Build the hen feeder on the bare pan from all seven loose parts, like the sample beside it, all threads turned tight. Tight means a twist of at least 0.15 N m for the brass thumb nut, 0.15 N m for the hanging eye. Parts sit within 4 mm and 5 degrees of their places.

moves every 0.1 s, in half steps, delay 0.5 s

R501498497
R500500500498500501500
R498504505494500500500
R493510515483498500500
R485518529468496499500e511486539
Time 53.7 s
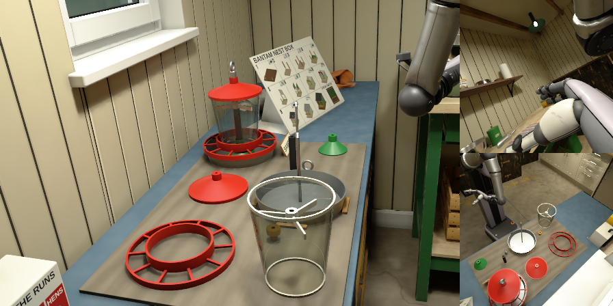C523 R623563507533498594587462469081t513490603i518589604m503590605r489590602e609506460

R478528543453492501500e518480559
R469538554441488501500e526476578
R458548563429482504500e535476592
R447552568420474505500e544476605
R435556570414466505500e556480613
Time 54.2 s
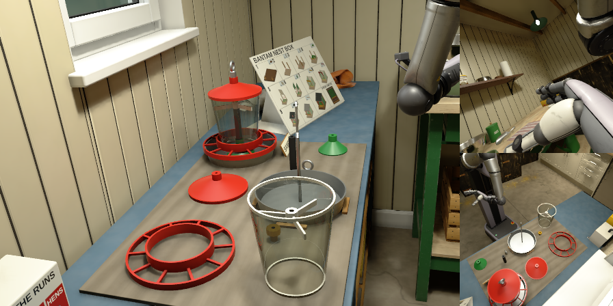C523 R622564509533503594587461471081t513490603i518589604m503590605r489590602e610505461

R423554568413456508500e570486621
R412548566416448509500e581494623
R402536563421438513500e592504623
R398520563431432516500e599516619
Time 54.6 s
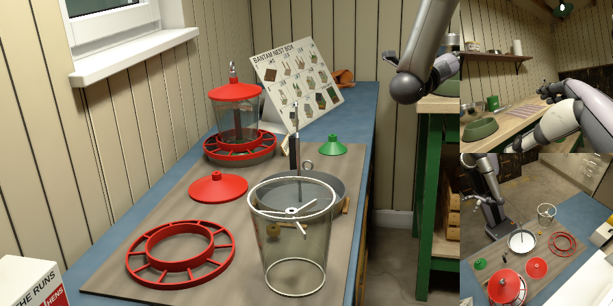C523 R617571518526535590589455492081t513490603i518589604m503590605r489590602e613502473

R398504563441428520500e602526611
R404490562455426522500e605538601
R412476561468428523500e603548591
R425466563481432522500e596556579
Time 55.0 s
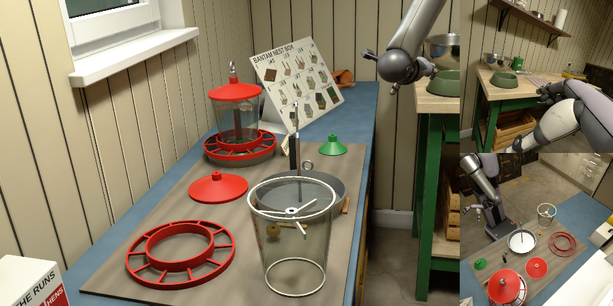C523 R604582529506575566587464533081t513490603i518589604m503590605r489590602e623499492

R440460561491440521500e589556565
R454458558498448518500e578558552
R466462551504458516500e565556542
R478466545507466512500e553550531
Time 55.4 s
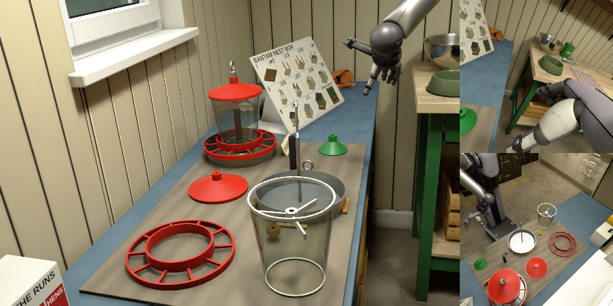C523 R586584539477591534568490572081t513490603i518589604m503590605r489590602e639503510

R487474533508476510500e540538521
R493482522507484506500e527526513
hold
hold
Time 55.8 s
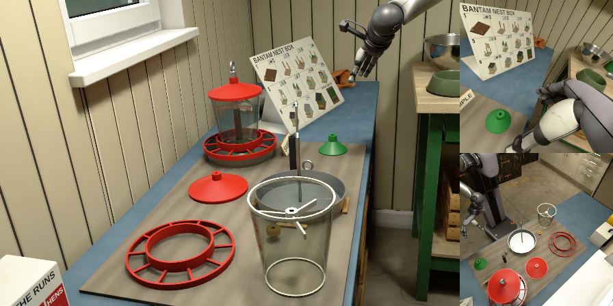C523 R576578548459590517541502591081t513490603i518589604m503590605r489590602e654511522

hold
R499498498
hold
hold
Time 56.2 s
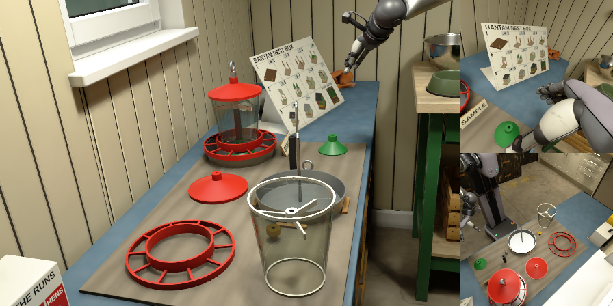C523 R574574554453587513528500596081t513490603i518589604m503590605r489590602e661518526

hold
Ri499500500m500490501r500495501
Ri497500500m500463490r500472498
Ri496500500m501450470r501448478
Ri496500500m502460461r502452461
Rm502480469r501471457
Rm501495485r501491474
Rm500498494r501498491
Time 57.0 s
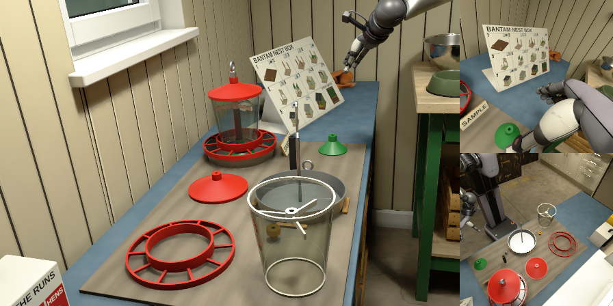C523 R573574554452587513527500596081t513490603i518589604m503588605r489589602e662519526

Rm500500495r500500495
R501510502t500507501i500492501
R502532510501496502500t500512501i500488501m500500498
R502564521501492502500t500513501i500488501r500500499
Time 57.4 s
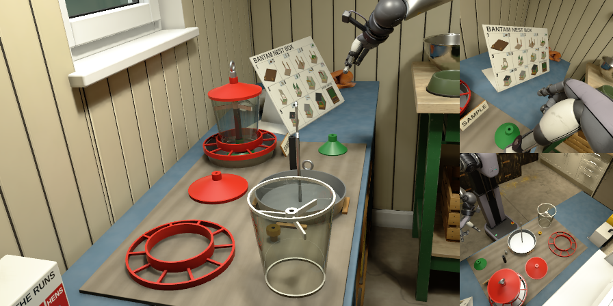C523 R573574554452587513527500596061t513490603i513588604m505538570r491535569e662519526

R504596533501488502500t500505501i500499500
R505622541501486502500t501520500i501484500m500500498r500500498
R505636547501484502500t500503500i500499499m501500500r501500500
R505640547501484504500i500502498m500500501
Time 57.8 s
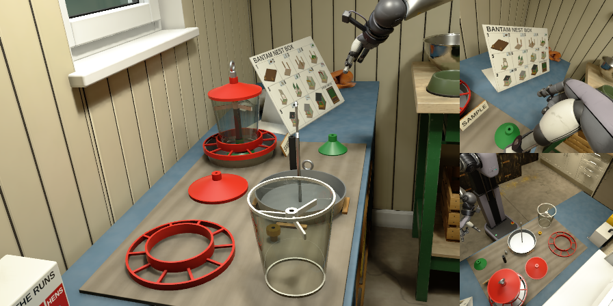C523 R573574554452587513527500596058t513491604i513586605m505537563r491534557e662519526

R505638547501484504500i499506498m500500501r500500501
R506626543499486503500
R506604532499488503500i500499500
R504572522500490500500
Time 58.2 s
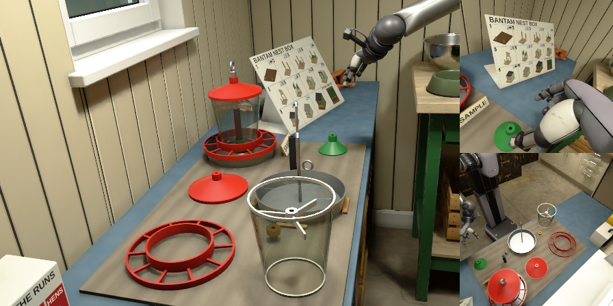C523 R574588559451586511522500598040t513503605i513575607m505536562r491534555e661523527

R504538509
R501514504500498500500
hold
hold
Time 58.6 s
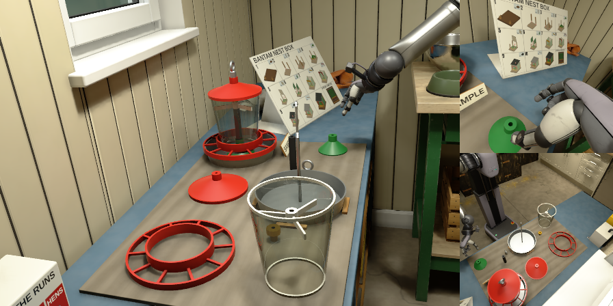C523 R574610567448585507513500599038t513505605i513574605m505536562r492534555e653529527

hold
hold
hold
R501496497
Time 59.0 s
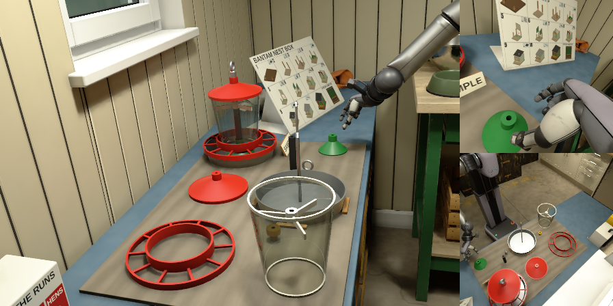C523 R575620570448585505509500600038t513505605i513574605m505537562r492534556e649534526

R501494497
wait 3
R493510498t500502500i500496500
R487522499t500504500i500494500
R478534500i500494500
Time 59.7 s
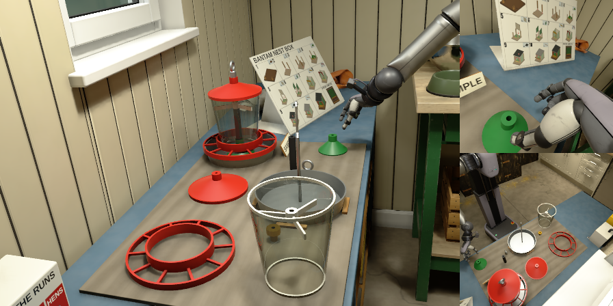C523 R575620570448585505509500600038t513505605i513574605m505537562r492534556e649533526

R477536500t500504500i500494500
R477536500t500503500i500495500
R478534500t500503500i500495500
R478532500t500504500i500495500
R480530499t500504500i500496500
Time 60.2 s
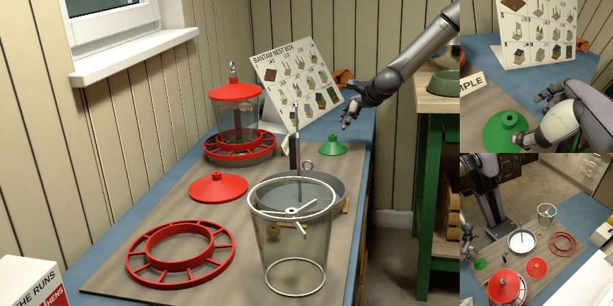C523 R574621570448585505509500600035t513506605i513571605m505537562r492534556e648534526

R487520499t500504500i500496500
R493510498t500505500i500496500
Rt500505500i500496500
Rt500505500i500496500
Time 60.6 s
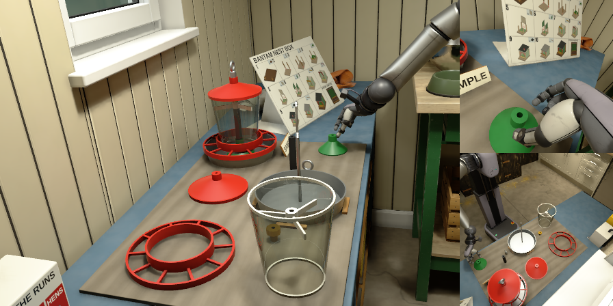C523 R570627571448585505509500600028t513510605i513564605m505537562r491534556e641538523

Rt500505500i500496500
Rt500505500i500496500
Rt500505500i500496500
Rt500503499i500498499
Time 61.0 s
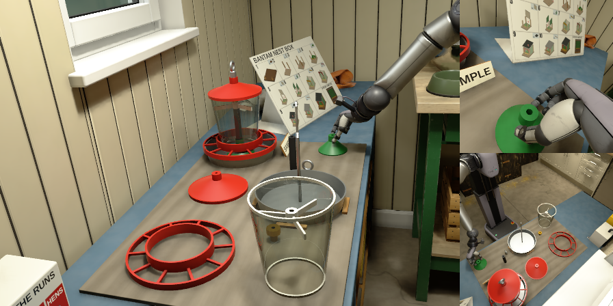C523 R567631571448585505509500600021t513514605i513560605m505536562r492534556e636542521

R501482497t500510497i501490497m500500498r500500498
R500460496t501517495i502483494m500500497
R492432479501494502500t501520494i503481493r500500497e534456517
R484410459500486500500i503481493m500500497
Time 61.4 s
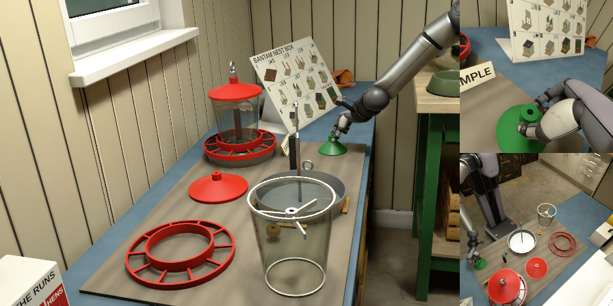C523 R567631571448585505509500600014t513519605i513556605m505536562r491534556e636542521

R473394435500476500500t501520494m500500497r500500498
R465386419502470499500r500500498
R461386408502468499500t501516496i502486496m500500497r500500498
R457386405500466500500t501514496i502488496r500500498
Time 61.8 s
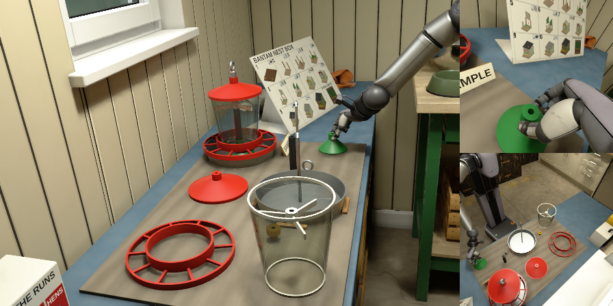C523 R567629571448585505509500600012t513521604i513554605m505537561r492534554e637541521

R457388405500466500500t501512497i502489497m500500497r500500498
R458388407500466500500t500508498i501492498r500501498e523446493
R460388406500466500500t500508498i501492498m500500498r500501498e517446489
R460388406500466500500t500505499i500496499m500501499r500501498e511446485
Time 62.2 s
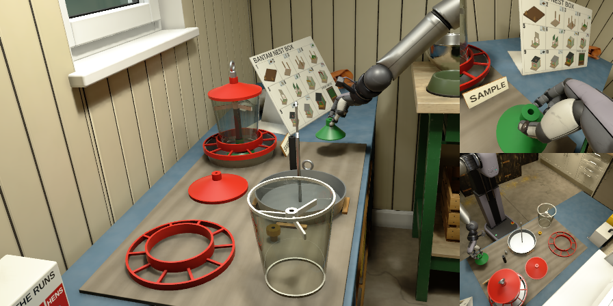C523 R563614563448585500499500600011t513522604i513553605m505537557r492534552e644530524

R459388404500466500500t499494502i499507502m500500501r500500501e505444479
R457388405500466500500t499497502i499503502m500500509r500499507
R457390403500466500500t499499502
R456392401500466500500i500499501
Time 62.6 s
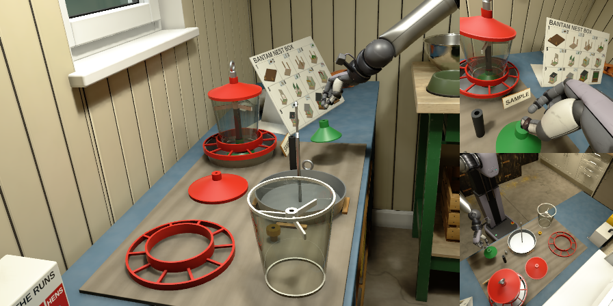C523 R556596547449585490480500598000t513530602i514546603m505537554r492534549e648520523

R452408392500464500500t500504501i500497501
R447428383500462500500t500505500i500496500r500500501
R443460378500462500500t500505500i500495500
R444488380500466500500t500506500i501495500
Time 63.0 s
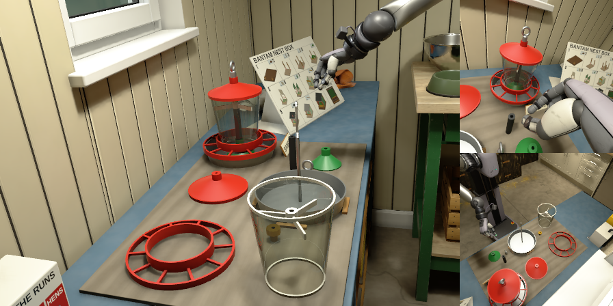C523 R549578532452585480462500593002t513528604i513549604m506537555r492534550e649511520

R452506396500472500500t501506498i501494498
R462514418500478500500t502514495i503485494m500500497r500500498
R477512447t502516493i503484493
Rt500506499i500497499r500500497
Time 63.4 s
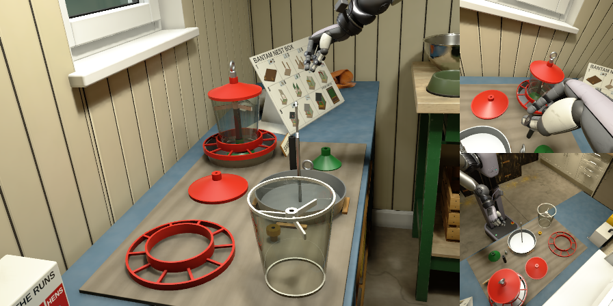C523 R542562515457585471445500583000t512531605i513547606m506537562r492534555e646504515

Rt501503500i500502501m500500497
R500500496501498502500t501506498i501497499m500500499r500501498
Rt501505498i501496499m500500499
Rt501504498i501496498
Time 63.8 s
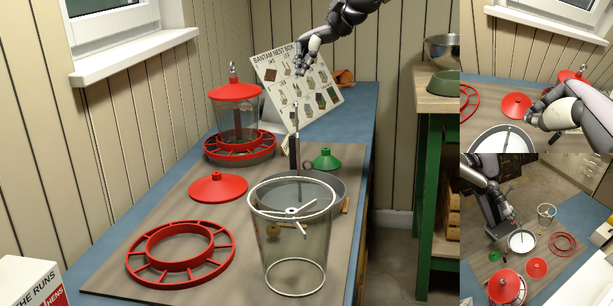C523 R533562497463585464431500572000t512534605i514542605m506537562r492534555e638503509

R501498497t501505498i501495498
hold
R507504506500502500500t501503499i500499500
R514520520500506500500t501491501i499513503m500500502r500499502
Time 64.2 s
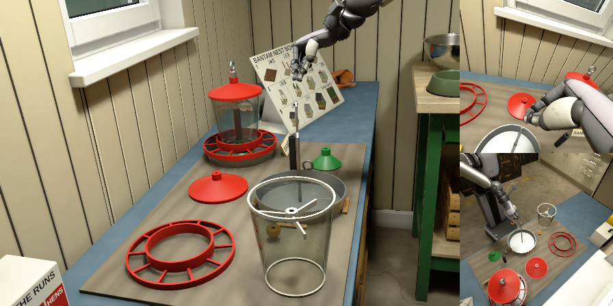C523 R532563494463585463429500570000t512535605i514544606m506537558r492534552e636503508

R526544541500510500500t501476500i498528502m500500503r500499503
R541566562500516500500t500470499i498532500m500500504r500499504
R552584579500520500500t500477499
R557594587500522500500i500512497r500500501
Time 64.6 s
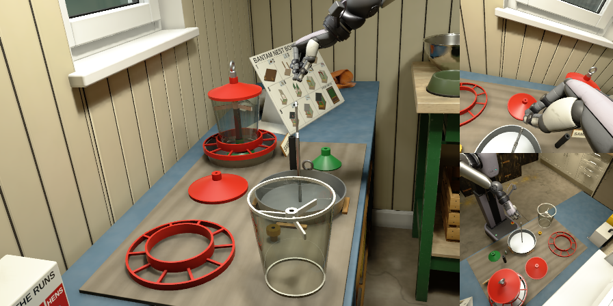C523 R531563494463585463429500570000t511534605i515541605m506537558r492535552e636503508

R558598591500522500500i500504498
R559598593500524500500t500499500
R559598593500524500500e538570548
R559598593500524500500t501501500i500499500e538572543
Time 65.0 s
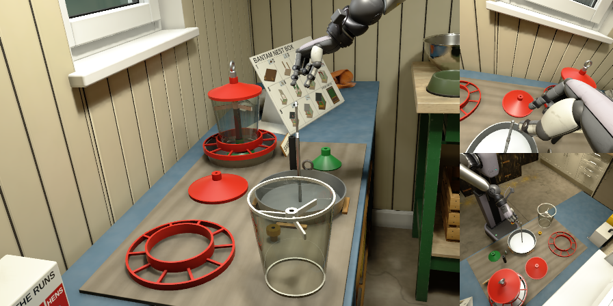C523 R535569500462585465432500573021t512516605i513563608m506537561r492534554e638505510

R557600594500524500500e535570536
R557600594500524500500t500501500e530568529
R557598594502524499500e528566523
R557596592502522499500
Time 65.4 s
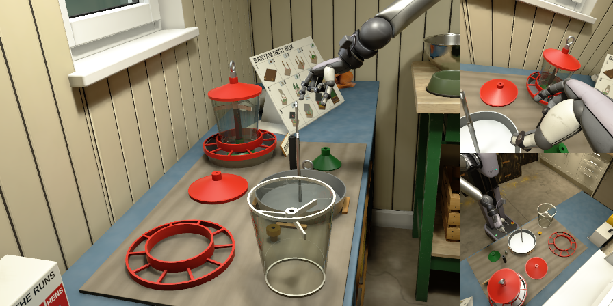C523 R544584515457585470442500581039t512504604i513574605m506537562r492534555e643512518

R553586583502520499500
R543570567500516500500
R530548546500512500500
R516526526
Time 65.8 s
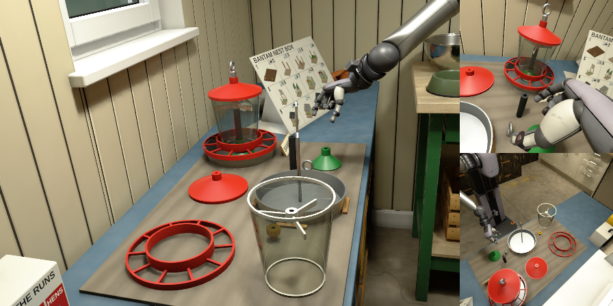C523 R553601531454585475453500588038t513505604i513574605m506537562r492534555e648524524

R507510508
hold
hold
R501498497
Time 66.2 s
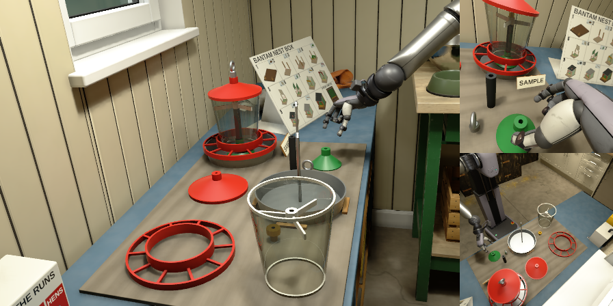C523 R562616545452585481464500593038t512505604i513573605m506537562r492534555e651533527

R499500498t500503500i499497500
R494508496t500504500i499495500
R487520494t500504500i500495500
R482530492t500504500i500495500
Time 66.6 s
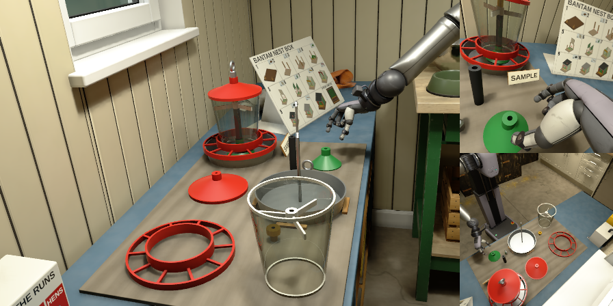C523 R564619548451585483466500594038t512505604i513573605m506537562r492534555e652535527

R479534491t500504500i500495500
R479536491t500504500i500495500
R479536491t500504500i500495500
R480534493t500504500i500495500
R482532492500502500500t500504500i500495500
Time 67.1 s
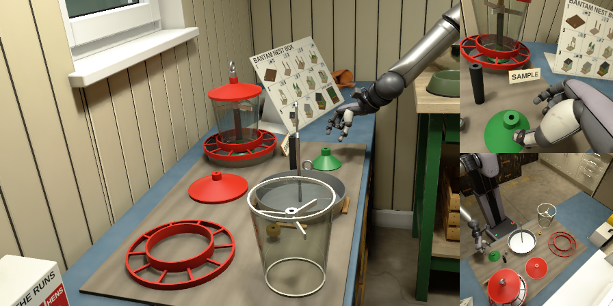C523 R563621548451586483466500594032t513508604i512569605m506537562r492534555e650536527

R486522492t500504500i500495500
Rt500504500i500494500
Rt500504500i500494500
Rt500504500i500494500
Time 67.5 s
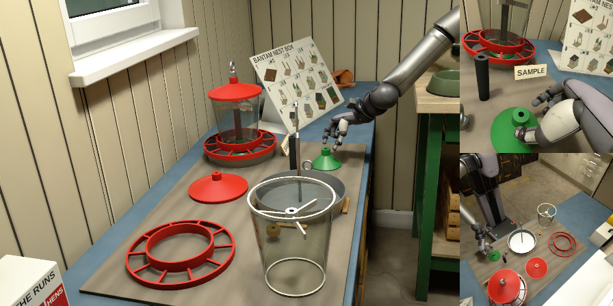C523 R559627547451585483466500594025t513513604i512563605m506537562r492534555e644539525

Rt500505500i501494500
Rt500502500i500499500
R501488497t500507499i501492498m500500499
R501464497t501514496i502485494m500500497r500500498
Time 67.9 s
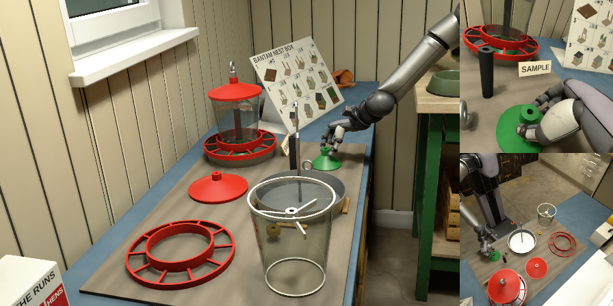C523 R557631546451585483467500594017t513517605i512557606m506537562r492534555e640542523

R496432491500498500500t502520494i504479492
R491396478500494500500i503481492m500500497r500500497
R484372463500492500500t502521494i503481493m500500497e531424508
R479356450502488499500r500500498e529418502
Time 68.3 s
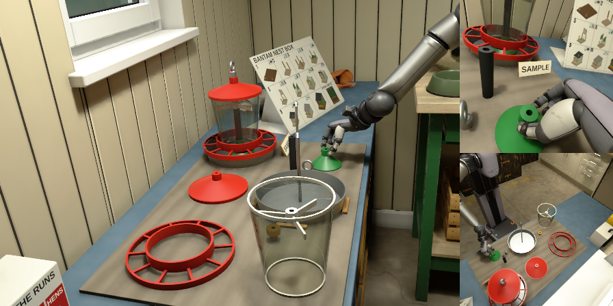C523 R557631546451585483467500594014t513519605i513554606m506537562r492534555e640542523

R473352442500488500500m500500497r500500498
R471352436500486500500
R469354430500486500500t503520494i503480492m500500497r500500498
R468356427500486500500
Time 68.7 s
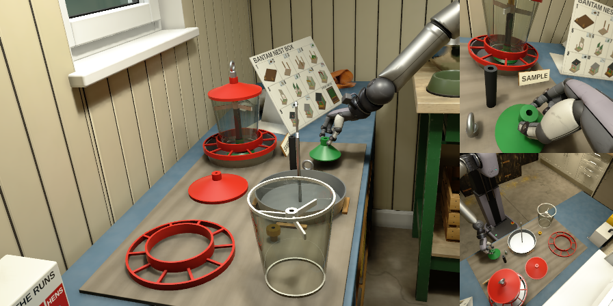C523 R556620545451585482465500594011t512521604i513552605m506537559r492534553e642536524

R464358424502486499500m500500498r500501498e501424470
R464358422500486500500
R459368415500486500500
R453384400500486500500t506520494m500501499r500501498
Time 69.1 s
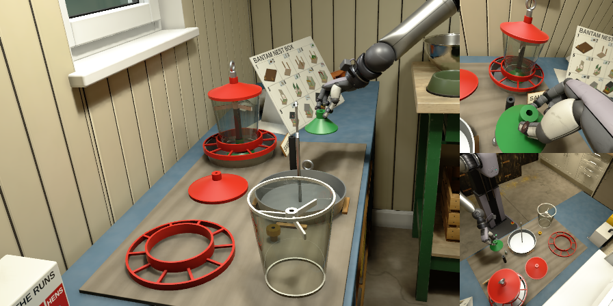C523 R552597536452585479459500591011t512521604i514552606m506537556r492534551e647523523

R446414386500486500500
R440452375500486500500
R442488381500486500500
R452510403500490500500
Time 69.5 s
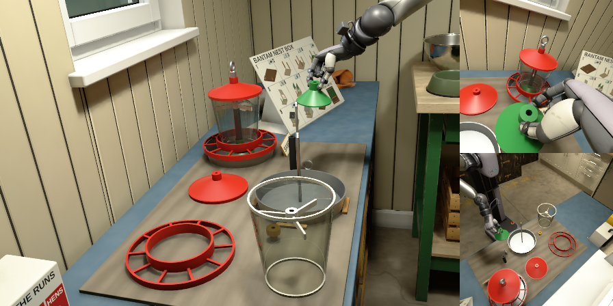C523 R546574523454585475452500588011t511521604i517552606m506537554r492535549e647509519

R467514431498492501500
R483510461t506520493r500501500
hold
hold
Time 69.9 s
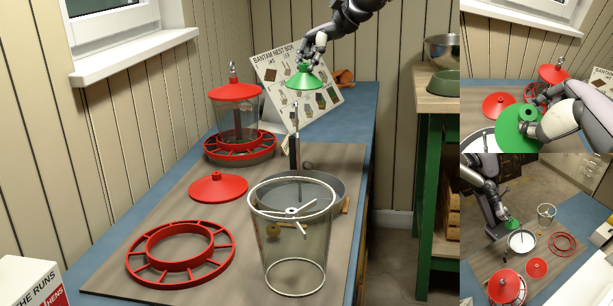C523 R537560505456586472445500584011t513521604i517552606m506538553r492535547e642501511

hold
hold
hold
hold
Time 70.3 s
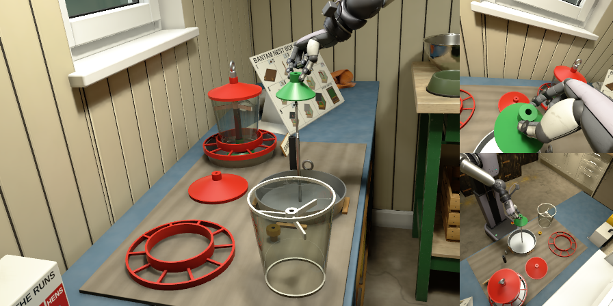C523 R531563495458585470442500581011t514521604i517552606m506538553r492536547e634500505

R503498497
hold
hold
hold
R500502500509500496500
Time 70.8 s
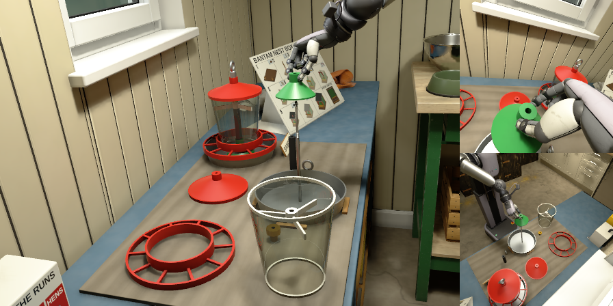C523 R531563494458585469442500581011t517521604i517552606m506538553r492536547e633500504

R501506502515500494500
R501516502515500494500
R502524499
R502532499
R502540499
R501556497
R501572497
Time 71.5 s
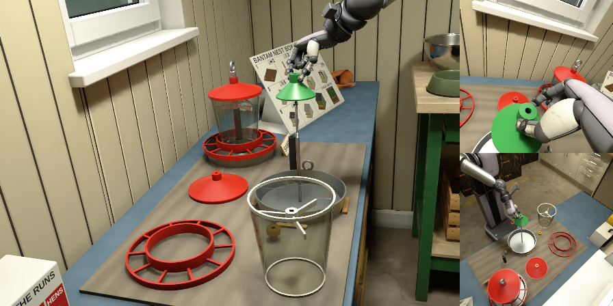C523 R531563495459587472442498581011t517521604i517552606m506538553r492536547e633500503

R500580496
R501578497
R501570497
R502566499
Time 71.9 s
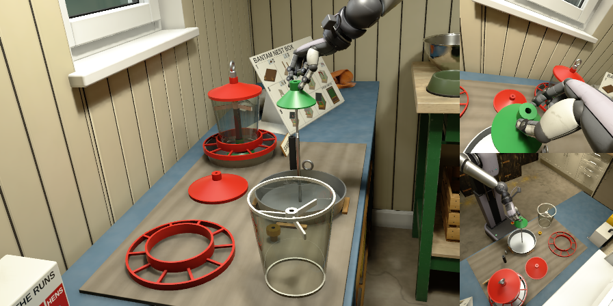C523 R531568495460588476442496581011t517521604i517552606m506538553r492536547e631501502

R501576497
R501590497
R501604497
R499612498
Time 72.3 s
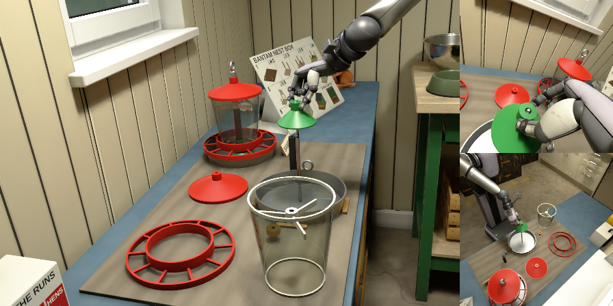C523 R531581495460588476442496581011t517521604i517552606m506538553r492536547e627506503

R499614498t502519494i500479491
R502614499
R502608499
R502600499t500520494i503481492
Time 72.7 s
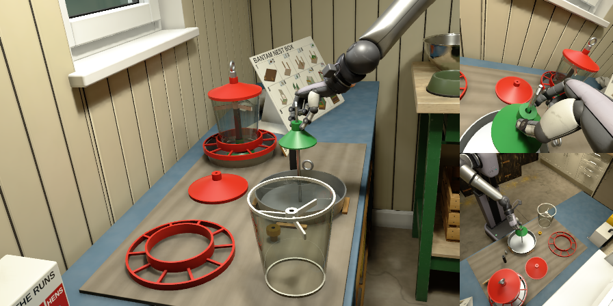C523 R531593495460588476442496581011t517521604i517552606m506538553r492536547e622513503

R502578499
R502556499500502500500
R502540499
R502530499
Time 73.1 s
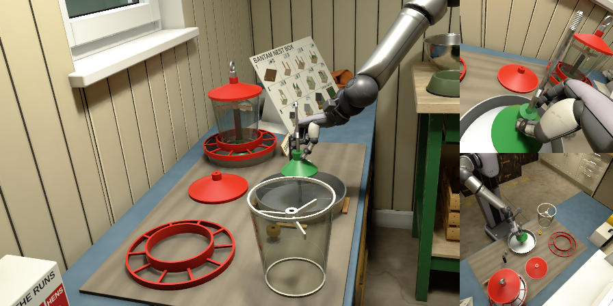C523 R531612495460588476442496581011t518521604i513552605m506538553r492536547e617525503

Rt498520494
hold
R502502499
hold
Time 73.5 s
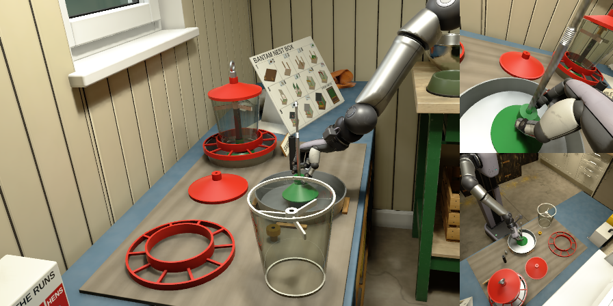C523 R531626495460588476442496581012t518521604i513551605m506538553r492536547e614536501

hold
Rt497520494
Rt498510498i501490497
R502498499t501500500i500499500
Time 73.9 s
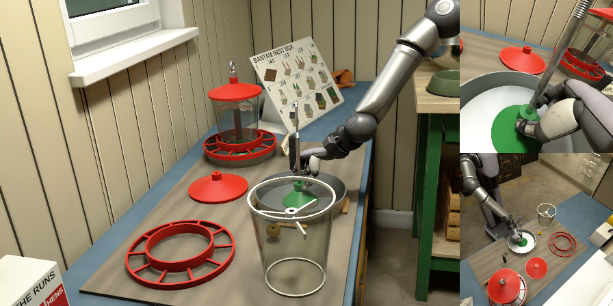C523 R531630495460588476442496581012t518520604i513551605m506538553r492536547e613539500

Rt501499500i500502500
Rt501498500i500503500
Rt500497500i500504500
Rt498493500i500510500m500500502r500499502
Rt496486499i500516500m500499505r500498505
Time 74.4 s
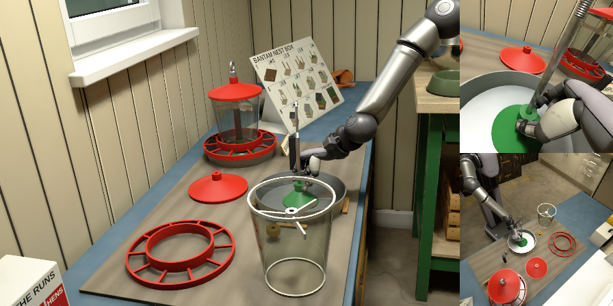C523 R531630495460588476442496581013t517520605i513551605m506538553r492536547e613539500

Rt496491500m500498506r500498506
Rt497496500m500499506r500499505
Rt498501500m499500505r500499504
R501496497
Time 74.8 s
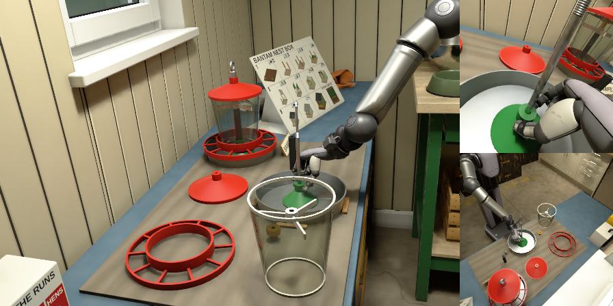C523 R531630495460589476442496582017t518517605i513555605m506538553r492536547e613539500

R501494497t499501500
R507484502m500500501r500500501e509494514
R515466507t499500500
R525446520498504501500
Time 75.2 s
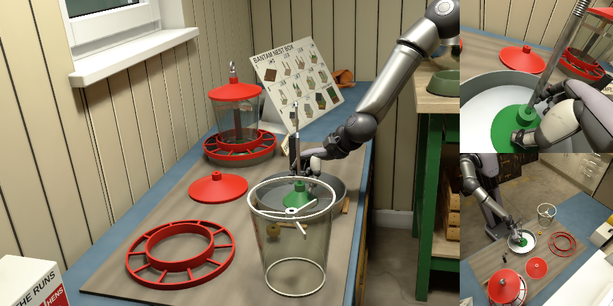C523 R531630495460588476442496581034t514507605i513570605m506536560r492534553e613539500

R532430544499510503500
R534432573497522503500
R528444603497534503500
R524456626495544504500
